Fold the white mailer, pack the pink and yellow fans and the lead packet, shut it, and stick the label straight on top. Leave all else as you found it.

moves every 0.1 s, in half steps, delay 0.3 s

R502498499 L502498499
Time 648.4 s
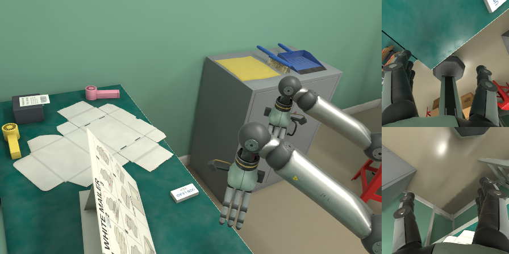C535 R604675491499600500475500403126t500425645i523574647m500574647r477574647e682645453 L558669399501600500524500597126t500576645i523426647m500426647r477426647e630635353

hold
L498496501497504504500
L491492505496508509500
L484488508495514516500
L480484513493520522500
L477478521489526526500
L475474529486534530500
L475474538486542534500e483494482
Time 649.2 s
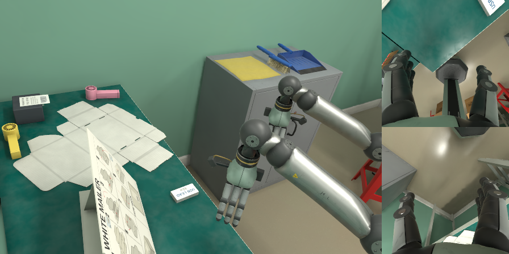C535 R604675491499600500475500403126t500425645i523574647m500574647r477574647e682645453 L555667400494600497530504595126t500576645i523426647m500426647r477426647e629634351

L478474548485550540500e485494476
L488476558484558542500
L499480571484570542500
L517492579484582538500
L542504588480596535500e468480453
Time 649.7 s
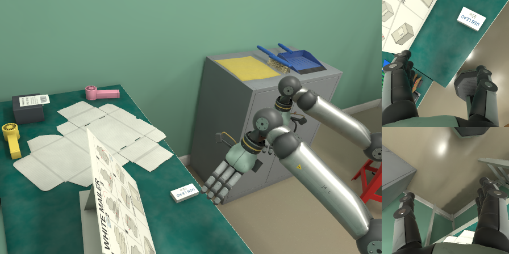C535 R604675491500600500475500403126t500425645i523574647m500574647r477574647e682645453 L547661409463592492556529578126t500576645i523426647m500426647r477426647e624632346

L572512593479608529500e460468454
L600516594476616524500e454460464
L622512594474622523500e449450480
L632502586474622523500e443438499
L623490570474614523500e440430516
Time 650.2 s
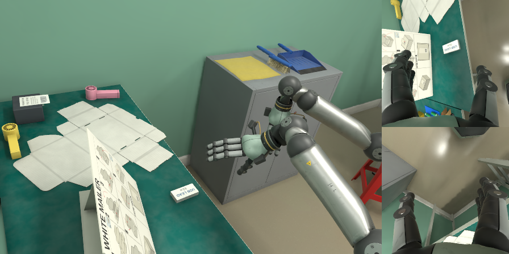C535 R604675491499600500475500403126t500425645i523574647m500574647r477574647e682645453 L554660433437575522578562510126t500576645i523426647m500426647r477426647e615626334

L610484553474604523500e442424526
L603484536475600525500e444418532
L591492513475592525500e451414531
L583502490474588523500e457410530
L569510468470582520500e463410529
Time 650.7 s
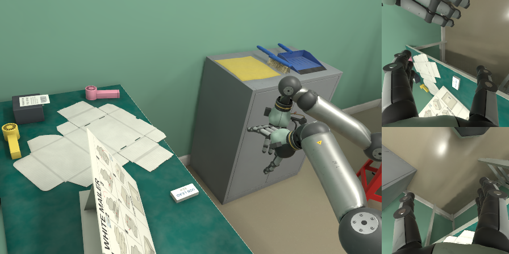C535 R604675491500600500475500403126t500425645i523574647m500574647r477574647e682645453 L587660455466574558525567430126t500576645i523426647m500426647r477426647e600609335

L552516450468576517500e471414527
L538516435467570515500e477414526
L523516424466564513500e482416521
L511514417467556511500e487422518
L502510415468550508500e491426518
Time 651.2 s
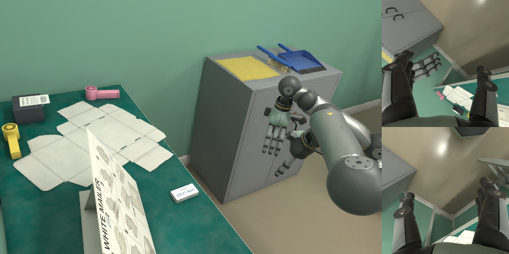C535 R604675491499600500475500403126t500425645i523574647m500574647r477574647e682645453 L607663450495586552451543424126t500576645i523426647m500426647r477426647e589586342

L495504419470542507500e496436518
L489500424472534506500e499446514
Re498496501 L489496431477528503500e499450512
L489494440479522502500e501456511
L491494453482516500500e503470510
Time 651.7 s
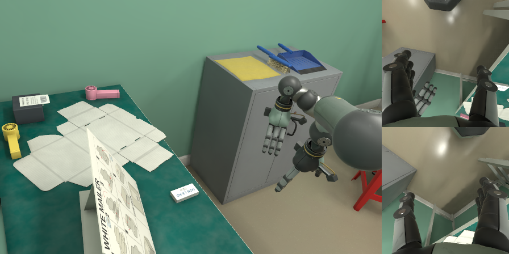C535 R604675491499600500475500403126t500425645i523574647m500574647r477574647e682645453 L610667427505597523415517450126t500576645i523426647m500426647r477426647e585566346

Re496500502 L492494464487512500500e501476506
L494494476493508499500e501484502
hold
L503500496498500501500
hold
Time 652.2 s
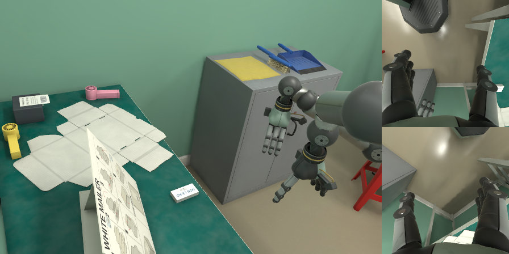C535 R604675491499600500475500403126t500425645i523574647m500574647r477574647e682646453 L606666412506600504407507465126t500576645i523426647m500426647r477426647e586555347

L502498499500500500500
hold
R499498498
R495494498503498501500
R486490499506492503500
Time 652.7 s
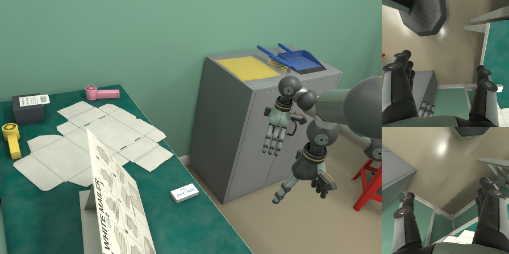C535 R604675491500600500475500403126t500425645i523574647m500574647r477574647e682645453 L606666410506600502406507466126t500576645i523426647m500426647r477426647e586554348

R472484499508488507500
R461480498511484508500
R448474496516478509500
R440468493518474513500
R432464491521470514500
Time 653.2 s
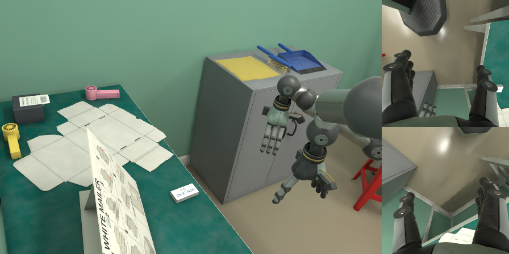C535 R600674491497600504480503402126t500425645i523574647m500574647r477574647e681645455 L606666410506600502406507466126t500576645i523426647m500426647r477426647e586554348

R426460485524466515500
R420456481526462515500
R419456475528458515500
R421458470530456514500
R422460464533452514500
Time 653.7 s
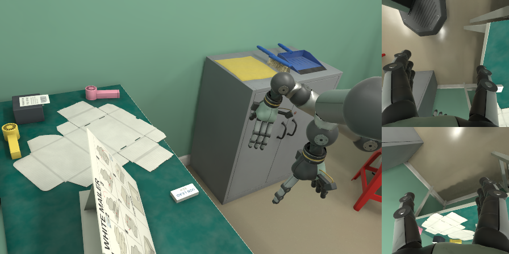C535 R582665489483597520504521402126t500425645i523574647m500574647r477574647e675642463 L606666410506600502406507466126t500576645i523426647m500426647r477426647e586554348

R429466461535448511500
R437476459536448508500
R447488460534446505500
R457502466536444499500
R470518473536444495500
